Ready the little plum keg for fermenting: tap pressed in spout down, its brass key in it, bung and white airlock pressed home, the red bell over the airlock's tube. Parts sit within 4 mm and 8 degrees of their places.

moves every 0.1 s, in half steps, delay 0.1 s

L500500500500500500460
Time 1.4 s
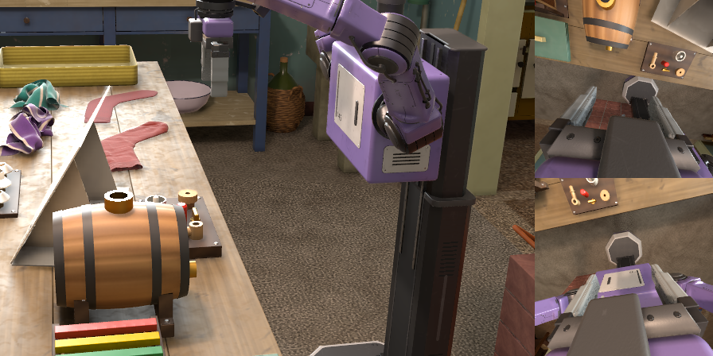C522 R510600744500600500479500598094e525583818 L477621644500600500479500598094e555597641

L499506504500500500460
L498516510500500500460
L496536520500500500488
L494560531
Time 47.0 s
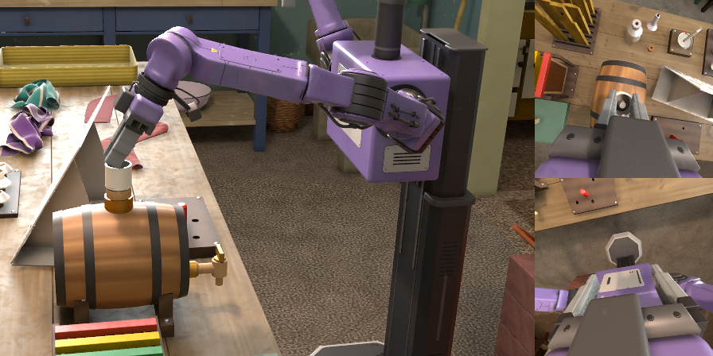C522 R510600745500600500479500598094e525583818 L433647614450586490479500598026e541619630

L494558497
L496560497
hold
hold
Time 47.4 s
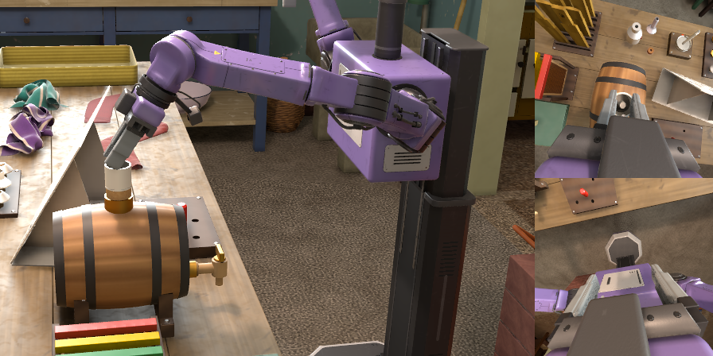C522 R511600745500600500479500598094e525583818 L433647613448584489479500598026e542620629

hold
hold
L498546500
L498532500
L498516500
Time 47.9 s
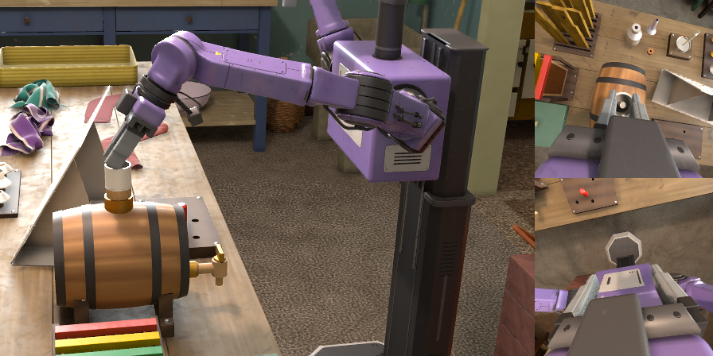C522 R511600745500600500479500598094e525583818 L433647613447584489479500598026e543620629

L500500500
L513490505
L532484512
L556484535e555494468
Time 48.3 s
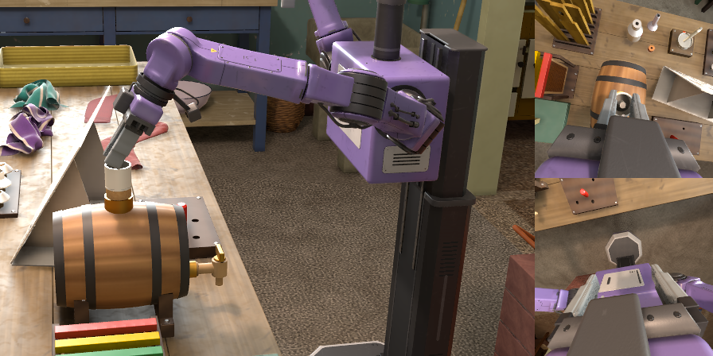C522 R509601744500600500479500598094e525583818 L434647614451587490479500598026e543618630

L570490560500500500500
L565514586
L552538602
L534558608
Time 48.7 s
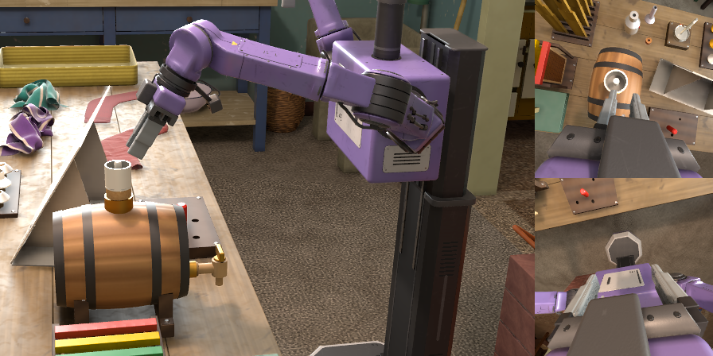C522 R510600744500600500479500598094e525583818 L444645622451586490479500598026e552618625

L524566610e511506494
L520570610
L520572610500502500514
L520572610
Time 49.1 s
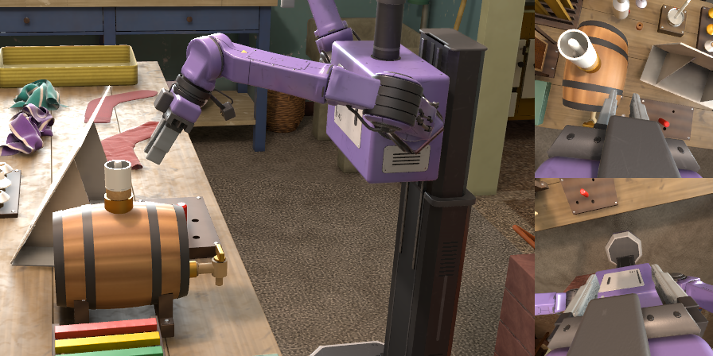C522 R510600744500600500479500598094e525583818 L449656641451587489479500598026e556618624

L520572610e477494512
L520570610e468492518
L518570607e463492521
L518570607e457486531
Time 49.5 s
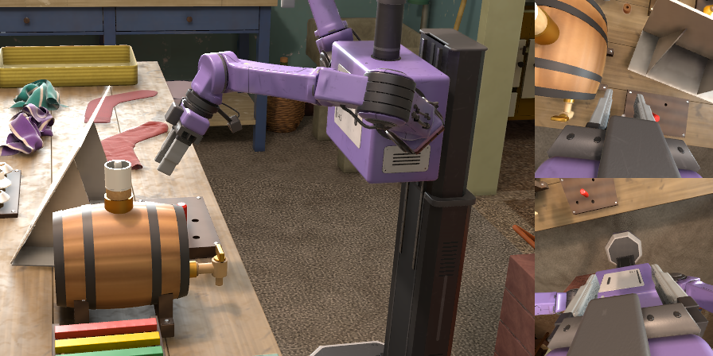C522 R510600744500600500479500598094e525583818 L452669660451586489480501598040e552617626

L518570607e450486537
L520572608e445488544
L519572603
L516574589
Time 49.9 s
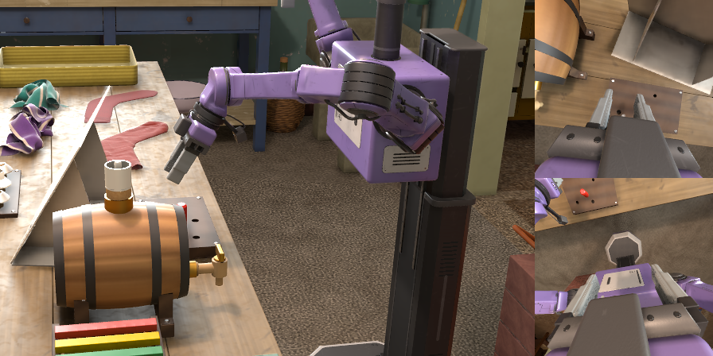C522 R510600744500600500479500598094e525583818 L454681679451586489480501598040e543614632

L513572570
L508560544
L506544523e475516512
L503524507e488514500
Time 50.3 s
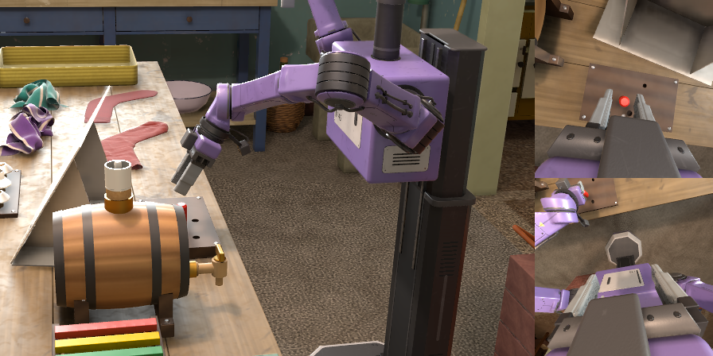C522 R510600744500600500479500598094e525583818 L456693693451586489480501598040e534614640

Le497510495
L500502500
hold
hold
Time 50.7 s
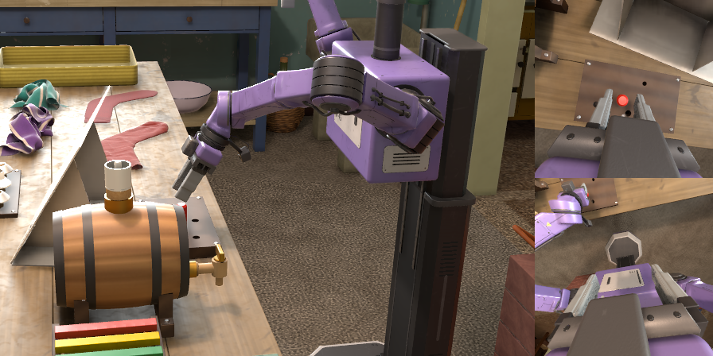C522 R510600744500600500479500598094e525583818 L457697694451586490480500598040e533616640

hold
hold
L500508500
L500516500
L500532500
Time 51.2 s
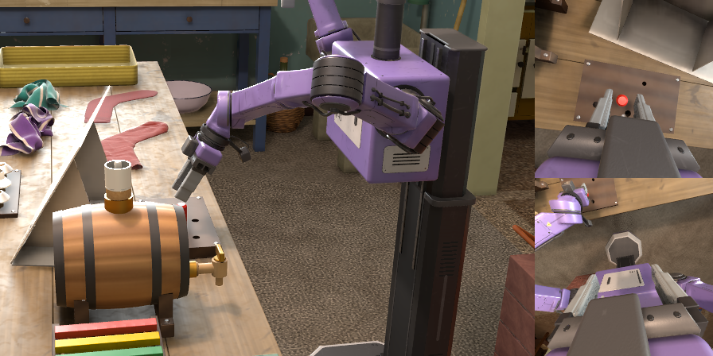C522 R510600744500600500479500598094e525583818 L457697694451586490480500598040e533616640

L500540500
L500540500
L500530500
L500516500
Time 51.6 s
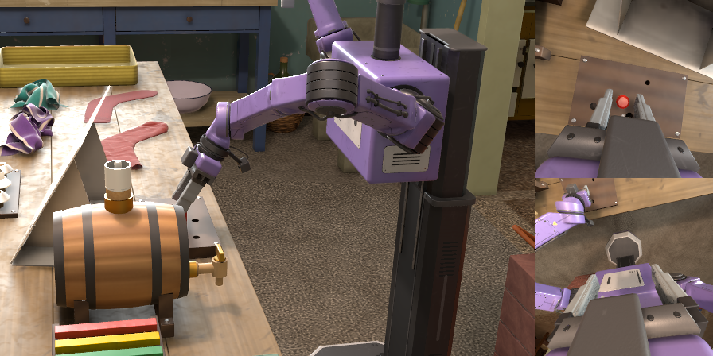C522 R510600744500600500479500598094e525583818 L457704694451586490480500598040e530618641

hold
hold
L500500500502500498480
hold
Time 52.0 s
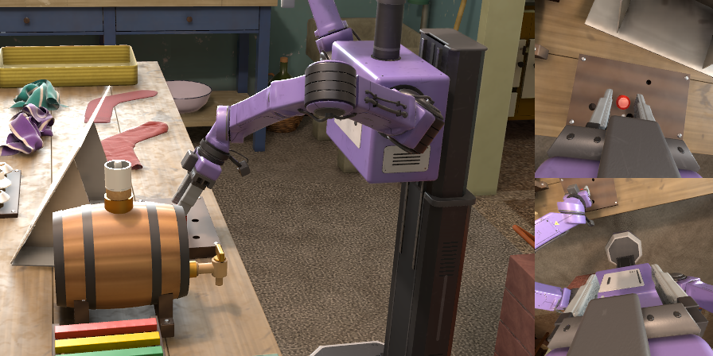C522 R510600744500600500479500598094e525583818 L457705694451587490480500598023e530618641

L500500500
hold
L500498500500500500496
L500488498
L497472493
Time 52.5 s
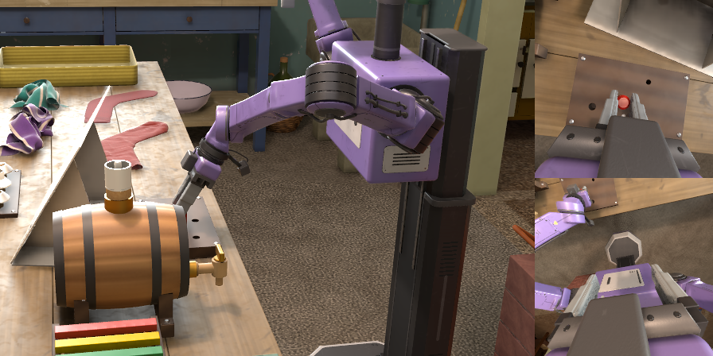C522 R510600744500600500479500598094e525583818 L457705694451587491480499598023e530619641

L492446476e526488481
L488426457e541486469
L481412431e553488459
L475408416e557492458
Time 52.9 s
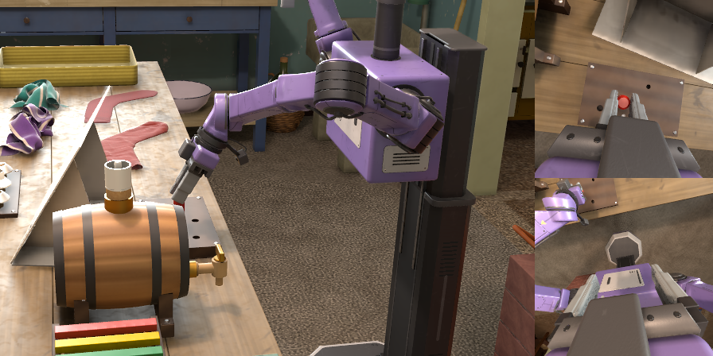C522 R510600744500600500479500598094e525583818 L455695689451587491480499598023e534617638

L471408405e555498460
L471408405e550500465
L471408405e542500471
L471408405498500502500e535500478
